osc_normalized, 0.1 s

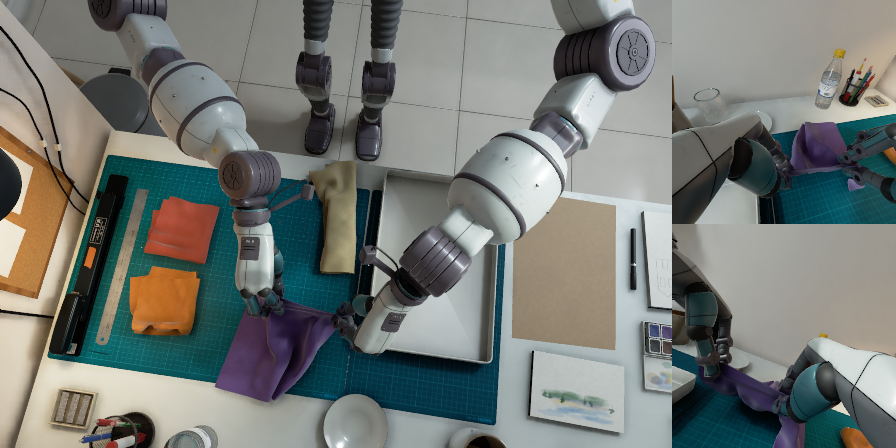R 813 -46 96, 43 23 -87, 90 -7 43, 0, tips 24 45 155, 30 63 155, 6 60 155. L 820 85 101, -16 -50 -85, -98 -3 21, 0, tips 21 -49 154, 31 -64 155, 6 -62 155. Base. Camera 924 79 1038, -29 -3 -96, -14 99 1

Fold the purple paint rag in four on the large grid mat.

[0.000, 0.000, 0.000, -0.005, -0.004, 0.002, 1.00, 0.000, 0.000, 0.000, 0.000, 0.000, 0.000, 0.000, 0.000, 0.000, 0.000, 0.000, 0.000, 0.000, 0.000, 0.000, 1.00, 0.000, 0.000, 0.000, 0.000, 0.000, 0.000, 0.000, 0.000, 0.000, 0.000, 0.000, 0.000]
